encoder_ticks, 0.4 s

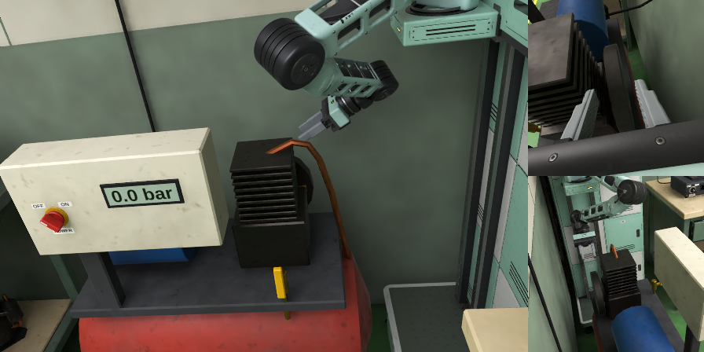R joints -34 101 -23 145 17 -109 -133, 533 -161 836, 84 0 -54, 0 -100 0, 46. Torso joints 800. Camera 482 916 1366, 14 -85 -51, -99 -8 -13
1662,3195,1787,3694,2244,808,533,46,800

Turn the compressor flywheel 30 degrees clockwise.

done
